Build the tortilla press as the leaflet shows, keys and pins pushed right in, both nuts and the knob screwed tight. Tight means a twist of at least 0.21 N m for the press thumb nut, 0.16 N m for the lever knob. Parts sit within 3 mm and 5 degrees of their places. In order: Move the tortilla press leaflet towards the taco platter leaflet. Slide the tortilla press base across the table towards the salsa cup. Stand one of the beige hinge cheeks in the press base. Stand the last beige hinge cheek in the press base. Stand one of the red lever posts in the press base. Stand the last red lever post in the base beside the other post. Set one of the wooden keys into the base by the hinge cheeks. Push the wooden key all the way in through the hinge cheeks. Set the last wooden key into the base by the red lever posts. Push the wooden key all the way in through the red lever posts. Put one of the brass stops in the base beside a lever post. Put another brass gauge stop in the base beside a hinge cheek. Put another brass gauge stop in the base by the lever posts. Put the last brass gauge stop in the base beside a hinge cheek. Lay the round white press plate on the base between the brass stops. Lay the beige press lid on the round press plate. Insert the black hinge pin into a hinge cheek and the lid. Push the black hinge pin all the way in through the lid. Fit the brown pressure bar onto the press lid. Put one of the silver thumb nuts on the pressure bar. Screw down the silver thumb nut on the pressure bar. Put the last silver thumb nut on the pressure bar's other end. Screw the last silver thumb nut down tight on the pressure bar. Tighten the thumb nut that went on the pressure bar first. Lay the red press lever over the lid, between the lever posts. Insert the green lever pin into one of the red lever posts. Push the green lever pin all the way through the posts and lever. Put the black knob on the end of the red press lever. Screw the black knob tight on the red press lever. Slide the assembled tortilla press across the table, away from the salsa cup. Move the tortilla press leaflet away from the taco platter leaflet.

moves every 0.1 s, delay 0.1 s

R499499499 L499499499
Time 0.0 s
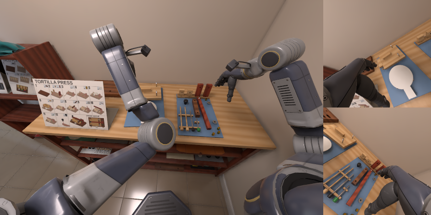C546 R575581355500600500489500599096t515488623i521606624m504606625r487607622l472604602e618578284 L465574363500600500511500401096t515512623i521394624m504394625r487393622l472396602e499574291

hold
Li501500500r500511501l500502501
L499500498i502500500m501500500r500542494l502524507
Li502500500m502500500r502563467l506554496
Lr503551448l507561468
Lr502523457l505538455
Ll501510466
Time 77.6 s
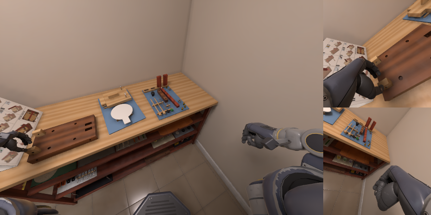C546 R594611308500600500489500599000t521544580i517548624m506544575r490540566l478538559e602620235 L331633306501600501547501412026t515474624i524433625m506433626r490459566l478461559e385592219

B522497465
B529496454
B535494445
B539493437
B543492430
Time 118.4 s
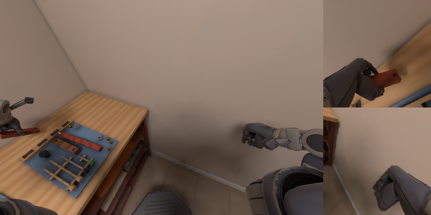C546 R594611307500600499489501599000t521544580i517548624m506544575r490540566l478538559e602620234 L319623319492597478593500464021t514479624i516430625m506455563r490457556l478458551e377560248

L500500493484500507500
L499501493484500507500t503479495
L499501492483500507500
L499502492483500506500
L499502492484500506500e508502521
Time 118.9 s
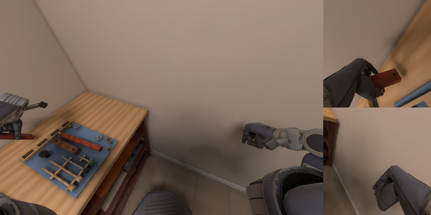C546 R594611307500600499489501599000t521544580i517548624m506544575r490540566l478538559e602620234 L317623314481584449593499464021t515479624i516430625m506455563r490457556l478458551e380560259

L499503491484500507500e508504521
L499502491484500507500e508507520
L499503492484500507500e510508520
L499502492485500507500
L500502493486501506500
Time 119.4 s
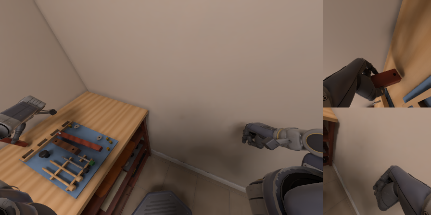C546 R594611307500600499489501599000t521544580i517548624m506544575r490540566l478538559e602620234 L316624310473564428593500464021t515479624i516430625m506455563r490457556l478458551e383562268

L500501494490500504500
L501500497495500502500
hold
hold
hold
hold
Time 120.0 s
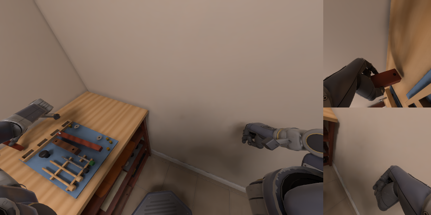C546 R594611307500600499489501599000t521544580i517548624m506544575r490540566l478538559e602620234 L316625308469553421593500464021t515479624i516430625m506455563r490457556l478458551e386565272

hold
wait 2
L500502500503499498500
L499504500505497496500
L499505499504498497500
L501505499t501484496i501515496
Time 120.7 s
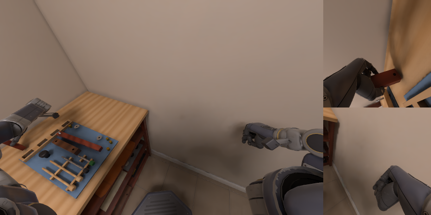C546 R594611307500600499489501599000t521544580i517548624m506544575r490540566l478538559e602620234 L316627308473558423594498466021t515479624i516430625m506455563r490457556l478458551e386566272

L501503498t500495499i500505499
Lt500501500i500499500
Lt500502500i501498500
Lt501503500i501497500
Lt501503500i501496500
